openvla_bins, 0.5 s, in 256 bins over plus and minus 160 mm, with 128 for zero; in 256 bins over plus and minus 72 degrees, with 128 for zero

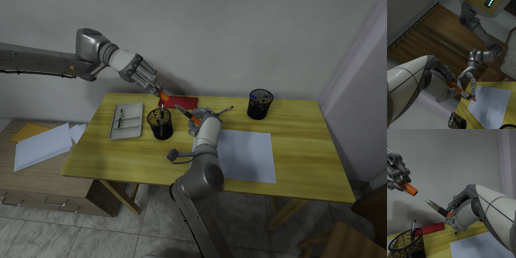R 3 -35 626, -36 -28 89, 56 -83 -3, 9, tips 16 36 133, 25 61 135, 6 61 135, -11 68 132. L -110 -113 563, 72 52 46, -47 -12 88, 9, tips 16 -36 133, 26 -62 135, 6 -61 135, -11 -47 60. Base. Camera 627, -6 -62 -78

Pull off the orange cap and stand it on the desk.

128 128 128 128 128 128 0 128 128 128 128 128 128 128 128 128 128 128 128 128 127 127 62 81 86 0 128 128 128 128 128 128 128 128 128 128 128 128 128 128 128
